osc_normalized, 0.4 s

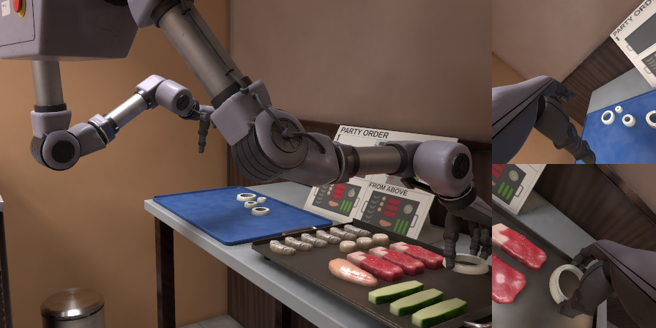R 548 -518 926, 0 0 -100, 98 -18 0, 68, tips 15 5 125, 24 88 126, 5 89 125, -12 41 58, -27 38 54. L 514 236 1088, 39 28 -88, -86 -23 -45, 96, tips 15 12 123, 26 -105 124, 5 -106 125, -16 -106 122, -40 -102 103. Base. Camera -345 -907 1261, 65 74 -17, 76 -65 0

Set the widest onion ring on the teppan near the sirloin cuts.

[-0.012, -0.026, 0.058, 0.000, 0.000, 0.000, -0.11, 0.000, 0.000, 0.000, 0.000, 0.000, 0.000, 0.000, 0.000, 0.000, -0.001, 0.007, -0.012, -0.001, 0.006, -0.008, 0.000, 0.000, 0.000, 0.000, 0.000, 0.000, -1.00, 0.000, 0.000, 0.000, 0.000, 0.000, 0.000, 0.000, 0.000, 0.000, 0.000, 0.000, 0.000, 0.000, 0.000, 0.000, 0.000, 0.000, 0.000]
